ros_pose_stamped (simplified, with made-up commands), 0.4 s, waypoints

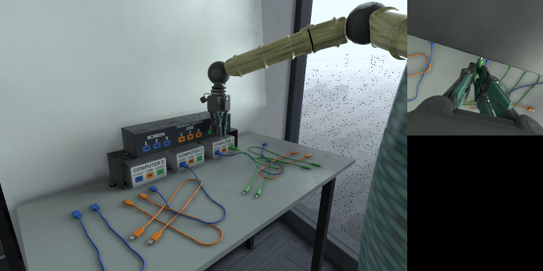R 862 -207 145, 0 1 -100, 14 -99 0, 9. Camera 79 353 430, 81 -50 -30, -53 -85 -2
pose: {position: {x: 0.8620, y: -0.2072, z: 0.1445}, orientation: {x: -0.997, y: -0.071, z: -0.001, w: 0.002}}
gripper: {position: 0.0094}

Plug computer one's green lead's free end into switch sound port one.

pose: {position: {x: 0.8671, y: -0.2070, z: 0.1446}, orientation: {x: -0.997, y: -0.071, z: -0.002, w: 0.002}}
gripper: {position: 0.0000}
